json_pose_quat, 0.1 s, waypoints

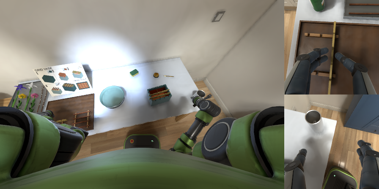R 381 -446 218, 19 -49 -85, -86 -49 9, 126, tips 0 -75 146, 12 74 147, -12 74 147. L 287 800 63, -17 40 -90, 97 21 -9, 17, tips 0 17 146, 12 -16 147, -12 -16 146. Base. Camera 97 2 909, 48 0 -88, 0 -100 0
{"right": {"position": [0.381, -0.446, 0.218], "rotation": [0.173, 0.838, -0.472, 0.213], "gripper": 0.126, "thumb": [0.000, -0.075, 0.146], "index": [0.012, 0.074, 0.147], "middle": [-0.012, 0.074, 0.147]}, "left": {"position": [0.287, 0.800, 0.063], "rotation": [0.199, -0.619, -0.753, -0.105], "gripper": 0.017, "thumb": [0.000, 0.017, 0.146], "index": [0.012, -0.016, 0.147], "middle": [-0.012, -0.016, 0.146]}, "base": [0.000, 0.000, 0.000]}

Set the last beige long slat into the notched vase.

{"right": {"position": [0.381, -0.446, 0.217], "rotation": [0.171, 0.839, -0.471, 0.213]}, "left": {"position": [0.287, 0.798, 0.062], "rotation": [0.200, -0.623, -0.748, -0.108], "index": [0.012, -0.017, 0.147]}}
